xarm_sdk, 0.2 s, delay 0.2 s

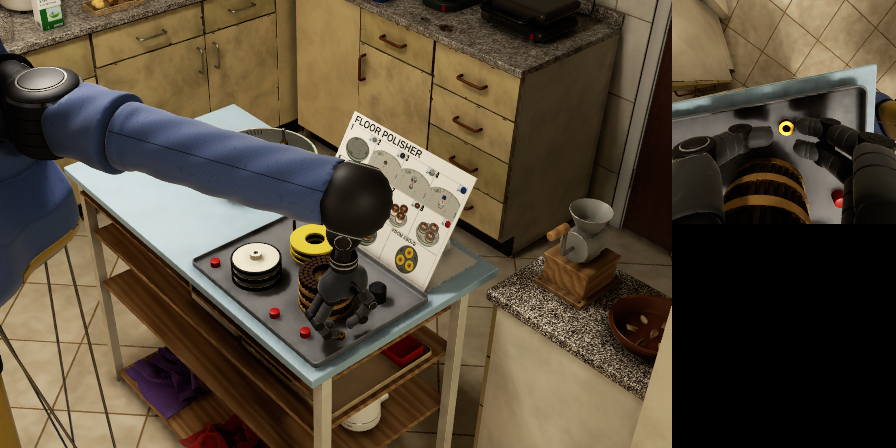R 443 -617 29, 0 1 -100, -83 56 1, 24, tips 0 -24 159, 15 23 161, -15 22 161. Base. Camera -884 -1337 1393, 71 40 -58, 49 -87 1
arm.set_servo_cartesian([443.1, -616.8, 29.1, 179.7, 0.3, -124.0])
arm.set_gripper_position(133)
arm.move_thumb(0.0, -23.8, 158.8)
arm.move_index(15.2, 22.6, 160.6)
arm.move_middle(-15.2, 22.4, 160.6)
base.move(0.0, 0.0, 0.0)

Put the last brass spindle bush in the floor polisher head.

arm.set_servo_cartesian([442.9, -617.3, 20.9, 179.9, 0.5, -124.1])
arm.set_gripper_position(134)
arm.move_thumb(0.0, -23.7, 158.8)
arm.move_index(15.2, 22.7, 160.5)
arm.move_middle(-15.2, 22.0, 160.5)
